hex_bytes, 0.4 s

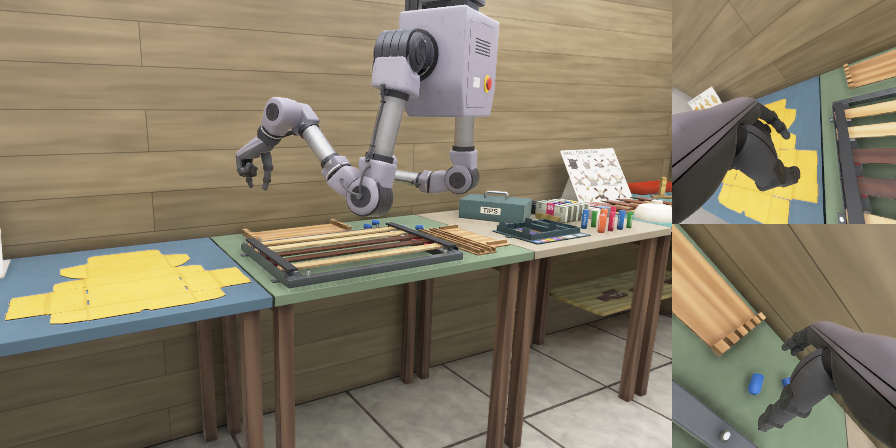R 131 381 1937, 12 98 14, -57 -5 82, 96, tips 15 -9 124, 26 102 125, 5 105 125, -11 40 66, -27 38 59. L -219 202 1381, 0 100 0, 84 0 -54, 26, tips 15 -18 124, 23 -75 125, 5 -43 74, -11 -40 66, -27 -38 59. Base. Camera 462, 0 22 98, 100 0 0

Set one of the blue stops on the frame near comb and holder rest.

80A7DD83B69C73E52955C8028A97FE7F274F8038007487FF800800800800800800800800800800800800BA4800800800800800800800800800800800800800800800800800800
